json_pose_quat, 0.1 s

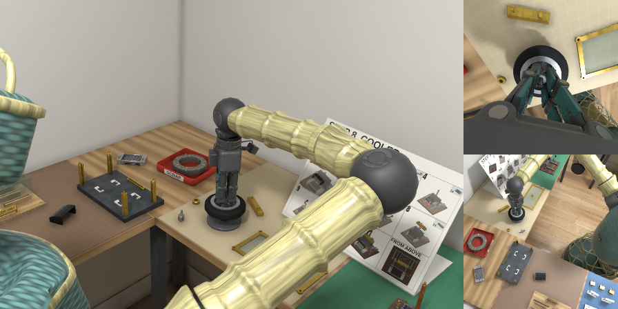R 732 -213 89, 0 0 -100, -92 -39 0, 14. Camera -397 -453 820, 87 18 -47, 23 -97 6
{"arm": {"position": [0.732, -0.213, 0.089], "rotation": [0.001, 0.834, -0.552, 0.002], "gripper": 0.014}}

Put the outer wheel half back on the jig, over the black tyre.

{"arm": {"position": [0.732, -0.213, 0.088], "gripper": 0.031}}
